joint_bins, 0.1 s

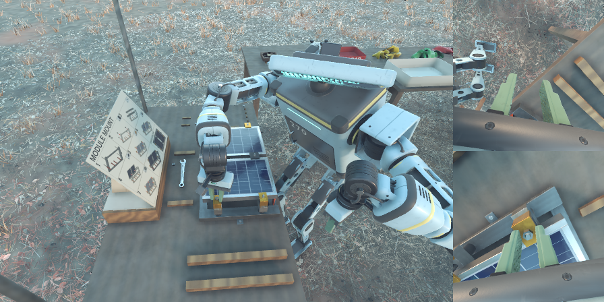R joints 127 3 -98 65 100 -86 20, 578 11 929, 0 0 -100, 65 -76 0, 21. L joints 97 72 -47 132 99 -110 -31, 365 331 989, 1 0 -100, 100 1 1, 34. Torso joints 380. Base. Camera 840 460 1643, -41 -60 -69, -82 57 0

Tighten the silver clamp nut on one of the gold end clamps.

129 128 128 128 129 128 86 49 129 128 128 128 129 127 128 79 127 128 128 128
